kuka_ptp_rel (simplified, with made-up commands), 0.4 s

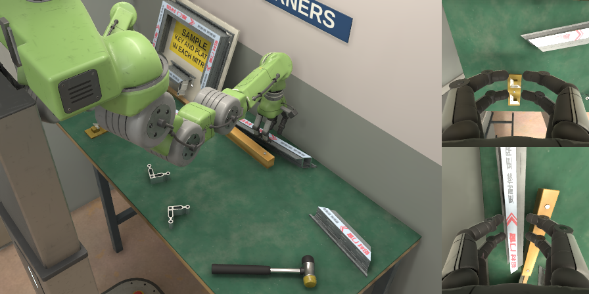R joints -17 35 31 23 145 108 -26, 626 -29 65, 0 0 -100, -99 -14 0, 37, tips 18 -27 146, 18 26 146, -18 26 146, -18 -26 146. L joints 33 -28 78 62 57 -144 114, 393 399 126, 0 0 -100, 0 -100 0, 20, tips 18 18 131, 18 -18 130, -18 -18 130, -18 18 130. Torso joints 797. Base. Camera -259 -864 1119, 47 57 -68, 77 -63 0

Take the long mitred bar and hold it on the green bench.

R: PTP_REL {A1 0.14, A2 3.55, A3 -6.83, A4 -1.01, A5 2.78, A6 -5.90, A7 2.63}
R: GRIP(32.5)
R: SET_thumb({thumb_x 0.0, thumb_y 2.2, thumb_z 0.9})
R: SET_index({index_x 0.0, index_y 0.4, index_z 1.1})
R: SET_middle({middle_x 0.0, middle_y 0.2, middle_z 1.1})
R: SET_ring({ring_x 0.0, ring_y 1.2, ring_z 1.1})
L: PTP_REL {A1 0.00, A2 0.06, A3 -0.04, A4 -0.04, A5 -0.01, A6 0.02, A7 -0.02}
L: GRIP(20.3)
